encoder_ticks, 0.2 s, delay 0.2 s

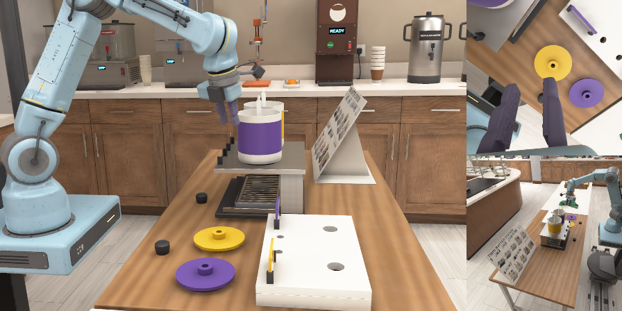R joints -40 23 -53 101 16 73 80, 545 49 284, 15 21 -97, 81 -59 0, 26. Torso joints 476. Base. Camera 693 -954 477, -14 95 -26, 99 14 -3
1587,2311,1448,3201,2232,2876,2962,26,476,0,0,2048

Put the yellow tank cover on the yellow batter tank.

1654,2373,1490,3327,2405,2716,2870,26,476,0,0,2048
